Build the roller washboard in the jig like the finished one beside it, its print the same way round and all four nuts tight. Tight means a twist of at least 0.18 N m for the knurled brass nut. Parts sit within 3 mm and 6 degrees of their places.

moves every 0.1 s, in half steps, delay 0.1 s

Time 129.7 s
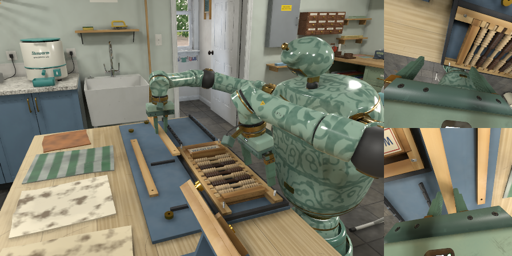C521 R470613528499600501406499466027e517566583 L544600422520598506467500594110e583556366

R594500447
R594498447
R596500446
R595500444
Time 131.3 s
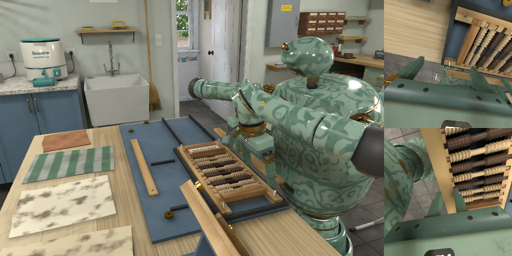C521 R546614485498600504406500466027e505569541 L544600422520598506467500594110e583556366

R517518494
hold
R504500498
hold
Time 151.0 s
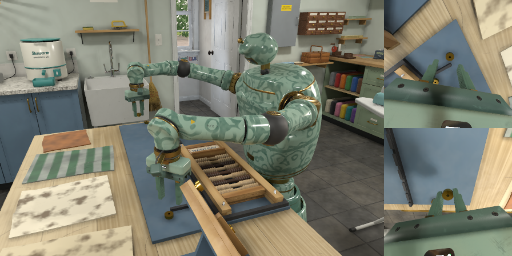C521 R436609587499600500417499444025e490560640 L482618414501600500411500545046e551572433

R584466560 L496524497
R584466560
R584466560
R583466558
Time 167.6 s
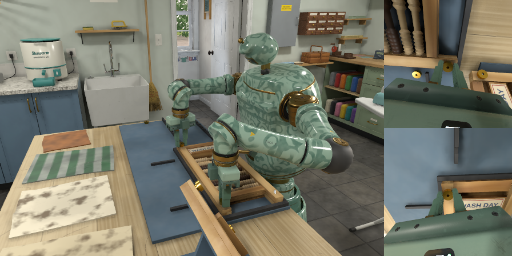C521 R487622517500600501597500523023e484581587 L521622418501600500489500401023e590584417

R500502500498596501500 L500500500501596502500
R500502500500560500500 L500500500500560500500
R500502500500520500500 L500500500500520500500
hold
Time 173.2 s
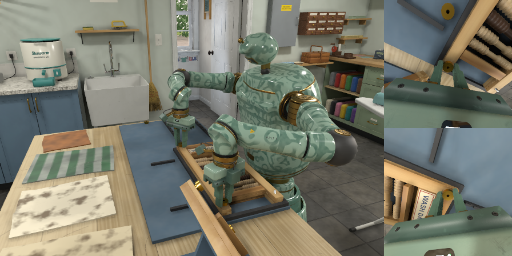C521 R487622517499600499420500559025e484567590 L520622418500600500583499556024e592578416

L502498499
R503498501500508500500 L502498499500506500500
R501498502500544500500 L502498499500542500500
R501498502500580500500 L502498499501582502500
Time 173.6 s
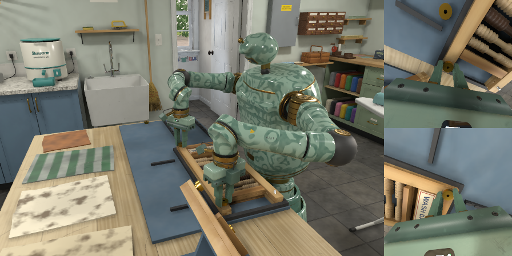C521 R487622517499600499429500570025e484568590 L520622418500600501590499544024e592578417

R501498502499598498500e496522497 L502498499501598502500
R501498502499602498500 L502498499498602501500
R501498502499602498500 L500498500498602501500
R501498502500604500500 L500498500499602503500e498502501
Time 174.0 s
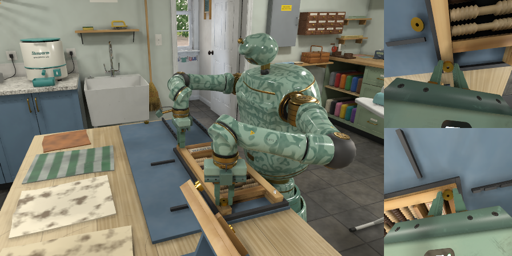C521 R487622517499600500497500600025e484572589 L520622418501600501595499469024e591581417

R501498502500604500500 L500498500499604503500
R503498501498602501500 L502498499499604503500
R503498501498602501500 L502498499501602502500
R503498501498602501500e500528496 L500498500501602502500
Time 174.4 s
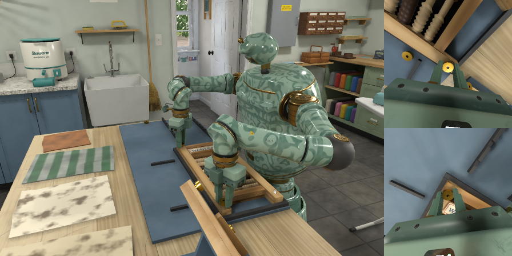C521 R487622517499600501569500573025e484576588 L520622418501600500546500411024e591582417

R502498499497602499500 L500498500499602503500
R502498499497602499500 L500498500501602502500
R500498500500602500500 L500498500501604502500
R500498500500596500500 L500498500501596502500
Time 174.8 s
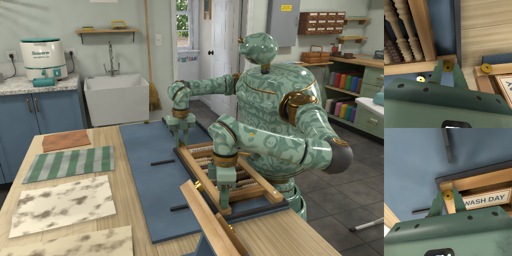C521 R487622517500600501600500504025e484582587 L520622418501600500470500405024e590585417

R502498499498560501500 L500498500500558500500
R502498499498514501512 L500498500500514500511
R501498502500458500500 L500498500500460500500
R501498502500416500500 L501498502500418500500
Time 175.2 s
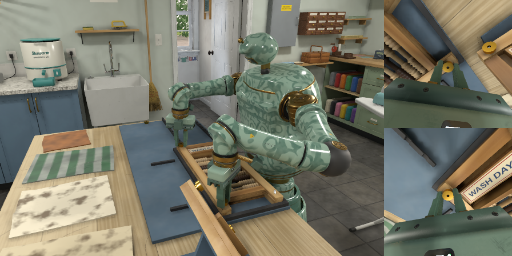C521 R487622517500600501599500483036e484582587 L520622418501600500451500413035e590586417

R501498502500400500500 L501498502500400500500
R502498499500398500500 L501498502500396500500
R502498499500398500500e499482503 L502498499500398500500
R500498500500398500500 L502498499500398500500
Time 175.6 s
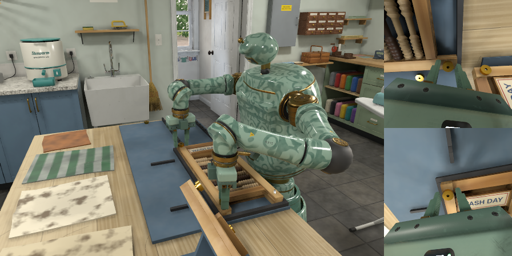C521 R487622517499600501584500555036e484577588 L520622418500600500524500403035e591583417

R501498502500398500500 L501498502500398500500
R501500502501398502500 L501498502500398500500
R500498500501398502500 L501498502500396500500
R502498499500398500500 L503498501499398498500
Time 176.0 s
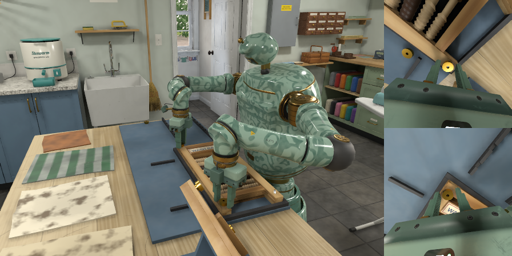C521 R487622517499600500511500599036e484572589 L520622418500600500590500457035e591581417

R503498501500398500500 L501498502502398499500
R501500502500398500500 L500500500502398499500
R500498500500398500500e501488502 L502500499499398498500
R500498500500398500500 L500498500500398500500
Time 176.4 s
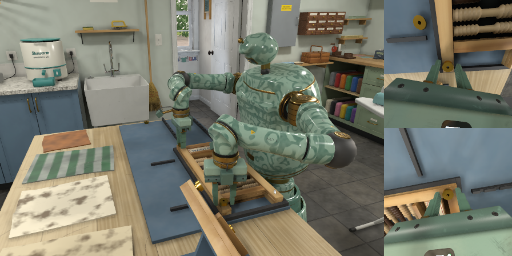C521 R487622517499600499438500578036e484568590 L520622418500600500595500532035e592579416

R501498502500398500500 L501498502500398500500
R503498501500398500500 L503498501500398500500
R502498499500398500500 L501498502500398500500
R501500502500398500500 L500498500502398499500e500484500
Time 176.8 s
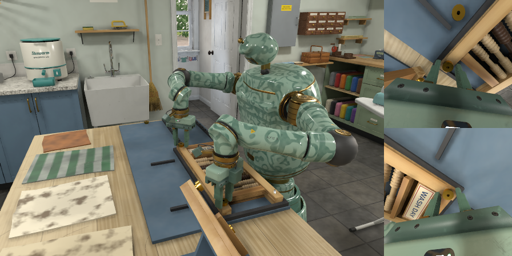C521 R487622516500600499401500512036e485565590 L520622418500600500545500589035e592577416

R501500502500396500500 L500498500502398499500
R501498502500396500500 L503498501499396498500
R502498499500398500500 L503498501499396498500
R500498500501398502500 L500500500500398500500
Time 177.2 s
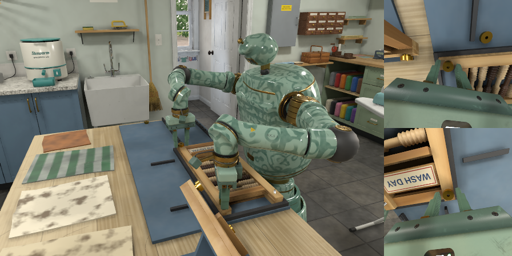C521 R487622517501600499416500446036e485562589 L520622418500600500478500597035e592575417

R501498502500398500500 L500500500500398500500
R503498501500398500500 L501498502500398500500
R501498502500398500500 L501498502500398500500
R501500502500396500500 L501498502500398500500
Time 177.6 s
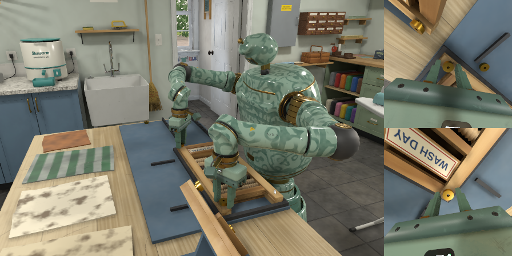C521 R487622517501600500487500401036e486559589 L520622418500600499411500545035e592573417

R500500500500396500500 L502498499500398500500
R502498499500398500500 L502498499500396500500
R503498501501398502500 L501500502500396500500
R501500502501404502500 L501500502500406500500
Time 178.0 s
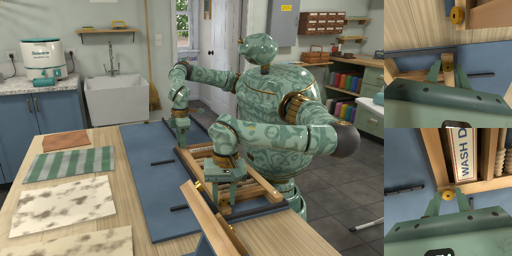C521 R487622517501600501561500420036e487557588 L520622418500600499405500469035e593572417

R500498500500440500500 L503498501500442500500
R500498500 L500498500500480500500
R501498502500498500500 L500498500500496500500
R501500502 Le498492501
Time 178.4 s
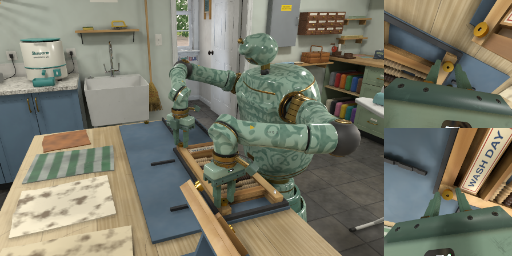C521 R487622517501600501580500439036e487556588 L520622418500600499416500445035e592571417

Re498506501
hold
hold
R500498500500544500464 L501500502500544500465
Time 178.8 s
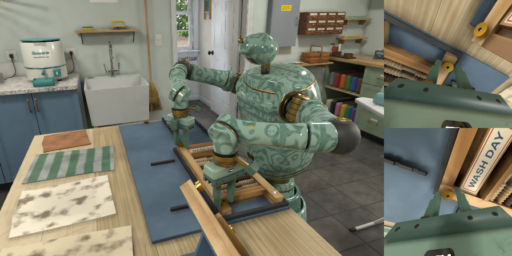C521 R487622517500600501579500439036e487557588 L520622418500600500416500445035e592570417

R503498501500588500500 L503498501501588502500
R502498499500602500500 L503498501501602502500
R501498502500602500500 L503498501500602500500
R501498502498602501500 L501498502498602501500
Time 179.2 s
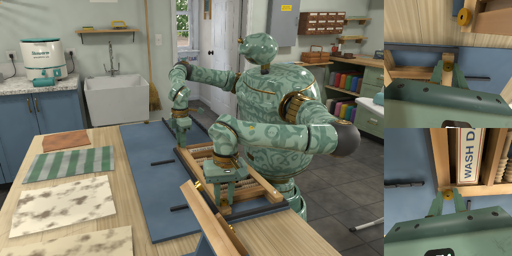C521 R487622517501600501520501402025e487558588 L520622418500600500401500513024e593572417

R501498502498604501500 L501498502499604503500
R501498502500604500500 L501498502501604502500
R500498500497602499500e495516503 L503498501500602500500
R501498502498602501500 L503498501500602500500
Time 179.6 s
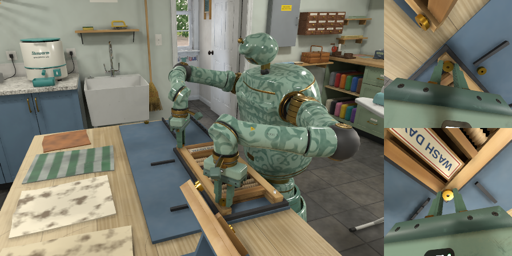C521 R487622516501600500453501412025e486560589 L520622418500600500432500573024e592575417

R501498502498604501500 L501498502500602500500
R501498502500604500500 L503498501501602502500e500502500
R501498502500602500500 L503498501501602502500
R501498502500604500500e495518504 L503498501500604500500
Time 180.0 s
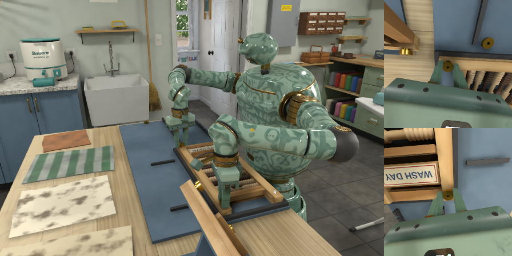C521 R487622516501600499405500470025e485563589 L520622418499600500503500600024e593576416

R501498502500604500500 L501498502500604500500
R501498502498602501500 L500498500500602500500
R501498502498602501500 L502498499500602500500
R503498501500604500500 L502498499498604501500
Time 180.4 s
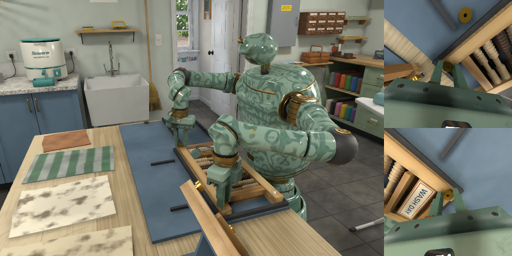C521 R487622516499600499411500546025e484567590 L520622418500600501573500569024e592578416

R503498501500602500500 L502498499498602501500
R503498501499592498500 L502498499501592502500
R503498501499584498500 L502498499501582502500
R503498501500580500500 L500498500499580503500e500500500
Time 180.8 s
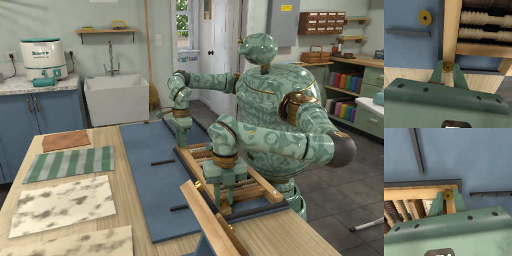C521 R486622517499600500465500594025e484569589 L520622418501600501600499503024e591580417

R503498501500578500500e498522501 L500498500499580503500
R503498501499578498500 L502498499499578503500
R502498499497578499500 L502498499499578503500
R502498499498578501500 L502498499499578503500
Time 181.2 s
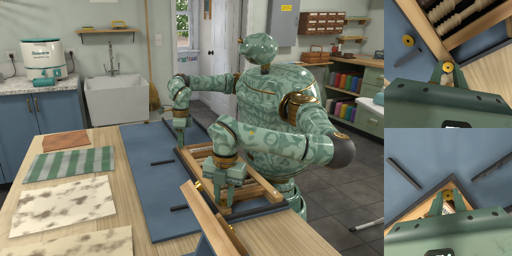C521 R487622517499600500524500597025e484574589 L520622418501600500584500446024e591581417

R502498499498578501500 L502498499500578500500
R502498499498578501500 L502498499500578500500
R500498500498580501500 L500498500501580502500
R500498500498580501500 L500498500501580502500
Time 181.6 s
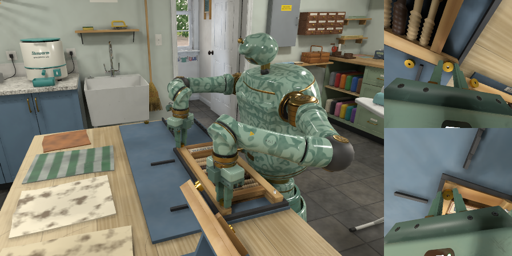C521 R487622517499600501579500561025e484577588 L520622418501600500532500405024e591583417

R502498499500576500500 L500498500499576503500
R500500500500482500500 L503500501500484500500
L503500501
R501500502
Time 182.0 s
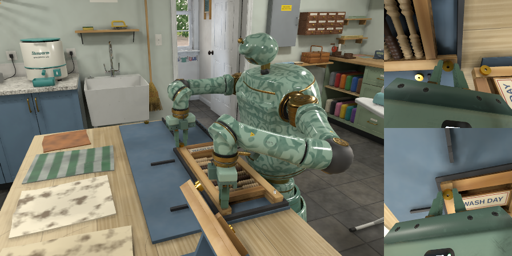C521 R487622517500600501585500553023e484577588 L521622418500600500523500403025e591583417

hold
hold
L500498500500512500500
L499496498500524500500
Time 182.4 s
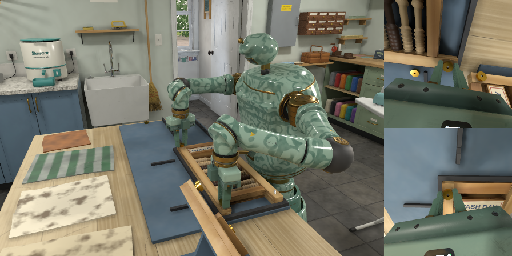C521 R487622517500600501584500555023e484577588 L520622418501600500522500402024e591583417

L500496500500530500500
L500496500500528500500
L502496499500518500500
hold
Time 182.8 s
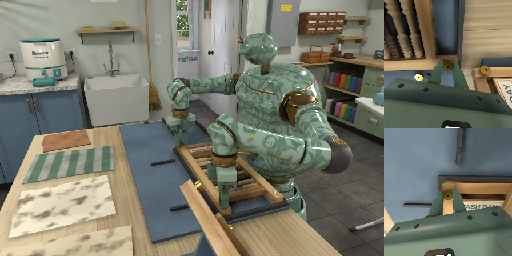C521 R487622517500600501584500555023e484577588 L520622418501600500504500400024e590584417

hold
L502496499498516501500
L502496499498530501500
L502496499500534500500
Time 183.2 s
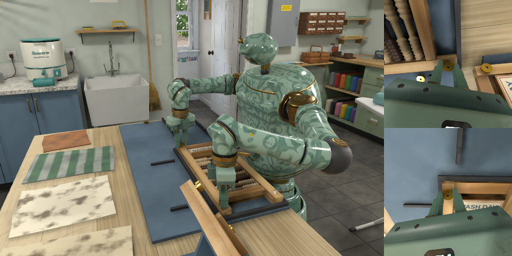C521 R487622517500600501584500555023e484577588 L520622418501600500493500400024e590585417

L502496499500532500500
L502498499500518500500
hold
L500498500498500501500
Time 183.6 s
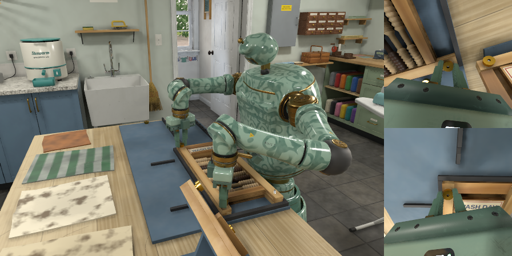C521 R487622517500600501584500555023e484577588 L520622418501600500478500402023e590585417

hold
hold
L502498499500516500500
L502496499500532500500
L502496499500540500500
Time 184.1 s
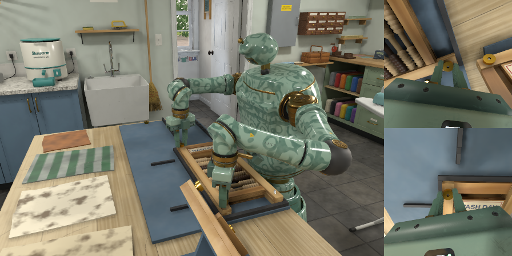C521 R487622517500600501584500555023e484577588 L520622418501600500465501406023e590586417

L500496500498540501500
L500496500498526501500
hold
L500496500500506500500
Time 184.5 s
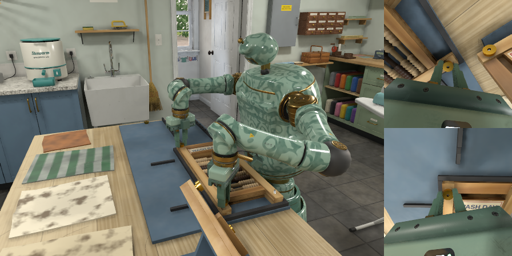C521 R487622517500600501584500555023e484577588 L520622418501600500452500412023e590586417

hold
L501498502500500500500
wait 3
R501498502500534500500 L501498502500500500511
R501498502500568500500 L501496502500502500500
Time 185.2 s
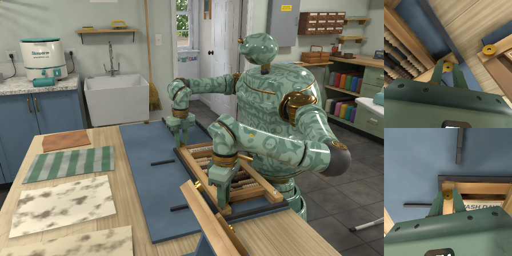C521 R487622517500600501589500546023e484578588 L520622418501600500453500412031e590586417

R501498502500578500500 L500484500500506500500
R501498502500574500500 L502472499
R500498500500554500500 L502474499
R501498502500474500500 L501512502
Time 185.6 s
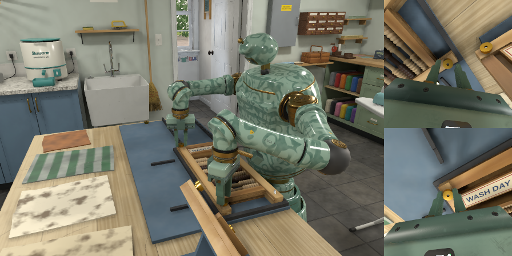C521 R487622517500600501600500498023e484580587 L520618418501600500451500413034e589584417

hold
hold
hold
hold
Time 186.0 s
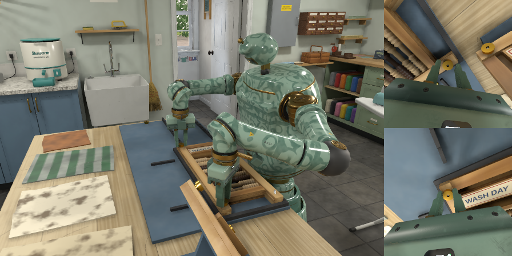C521 R487622517500600501599500516023e484579588 L520621418501600500451500413034e589586417

R502498499500508500500
R502496499500520500500
R502496499500528500500 L502498499
R502496499500530500500
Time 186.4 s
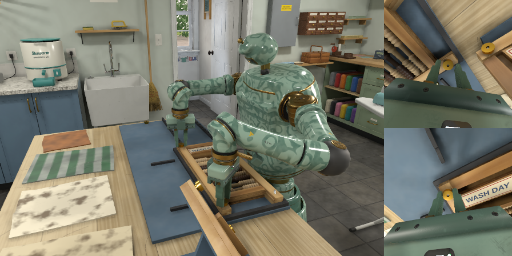C521 R487622517500600501600500505023e484580588 L520621418501600500451500413034e589586417

R502496499498522501500
hold
hold
R501496502500504500512 L508472507500496500500
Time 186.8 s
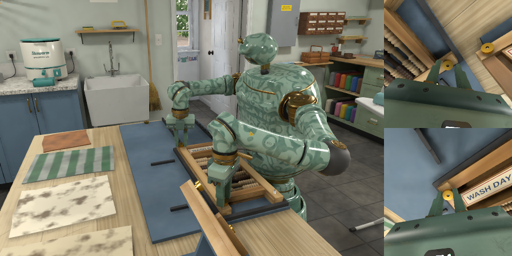C521 R487622517500600501600500497024e484580588 L520620418501600500451501413034e589586417

R499494503 L517442518500494500540
R495476513 L532428536500488500540
R488460526500496500500 L546426551500480500540
R481468540500468500500 L554424559500476500535e539448497
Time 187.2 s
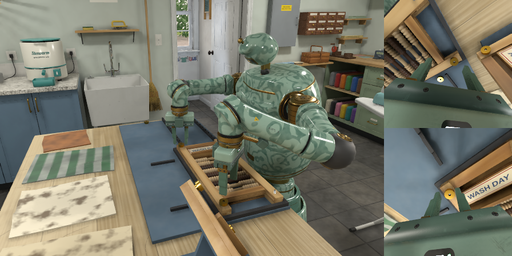C521 R485616520500600501600500501035e483577590 L528604427500600499461499408100e593578416

R475488550501442502511e493488528 L553430557500476500500e536444501
R466498565501430502500e491484566 L540458543500482500500e528460502
R461500576500426500500e492476577 L526486527502488499500e519480502
R456500580502426499500 L513498514
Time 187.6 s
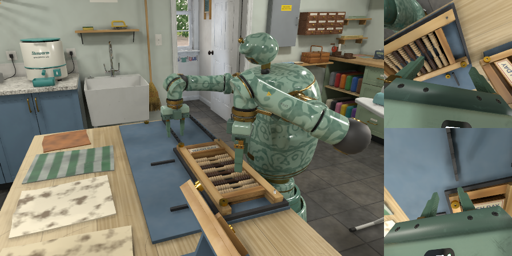C521 R477616535499600501586500552046e481573604 L535597435499600499473499404110e600570417

R457498578502426499500
R458498580500426500500
R458498580500426500500 L501500502
R458498580503426501500
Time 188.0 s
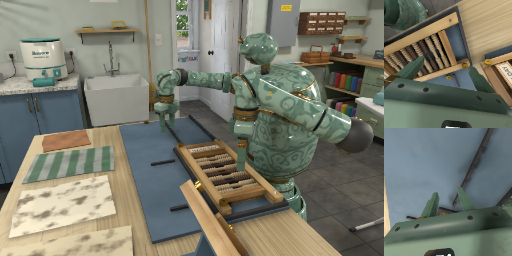C521 R468616550499600500551500586046e482570621 L535597435500600500473500404110e600569417

R458498580503426501500
R458500580500428500500
R458500580500428500500
R458498580501426502500
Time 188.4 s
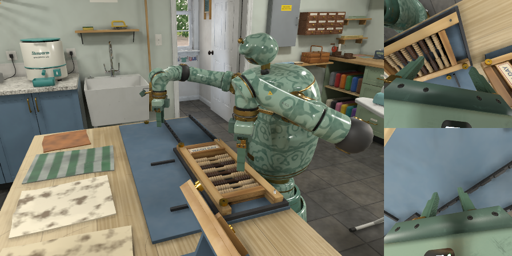C521 R457616570499600499491501600046e486567635 L535597435500600500473500404110e600569417

R458498580501424502500
R458498580502426499500
R458498580502426499500
R457498578501426502500
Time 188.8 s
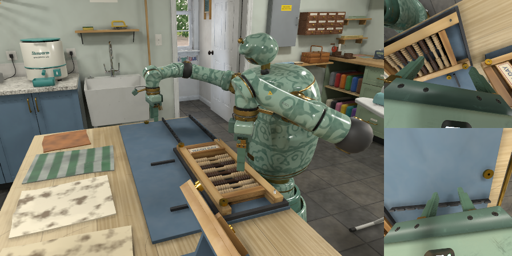C521 R448615585500600499444501583046e491565644 L535597435500600500473500404110e600569417

R457500578501426502500
R462500573503426501500
R467502566502430499500
R475506550500448500500
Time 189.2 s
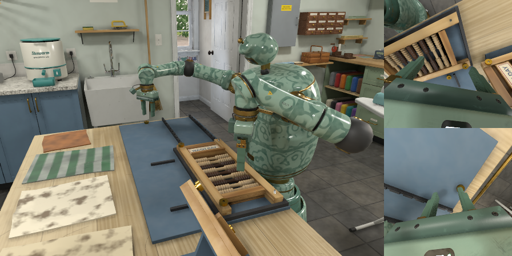C521 R439616602500600499407501537046e494564649 L535597435500600500473500404110e600569417

R483514534501468502500
R491526522503486501500
R494534511502496499500
R498522505502500499500
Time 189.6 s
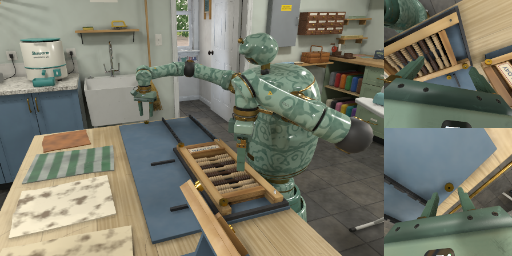C521 R437621606500600499404500528046e494566650 L535597435500600500473500404110e600569417

R501506502
L503498501
hold
hold
